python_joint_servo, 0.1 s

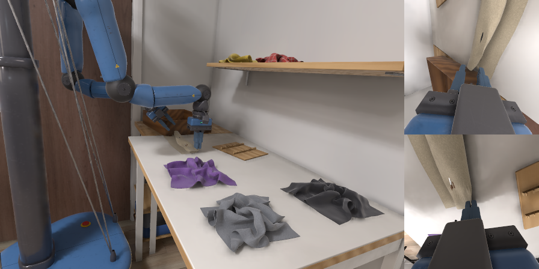R joints 3 9 86 0 -95 -85, 490 -237 32, 0 0 -100, 99 -14 0, 2. L joints -40 -8 100 -27 -55 -50, 469 0 68, 69 -10 -71, -71 10 -70, 30. Torso joints 704. Base. Camera -46 -1047 336, 55 80 -25, 83 -54 8
right.servo_j([0.053, 0.151, 1.508, 0.001, -1.661, -1.480])
right.gripper.move(0.002)
left.servo_j([-0.693, -0.140, 1.745, -0.467, -0.965, -0.877])
left.gripper.move(0.030)
torso.move(0.704)
base.move(0.000, 0.000, 0.000)

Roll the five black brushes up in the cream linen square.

right.gripper.move(0.000)
left.servo_j([-0.643, -0.052, 1.751, -0.310, -1.162, -1.021])
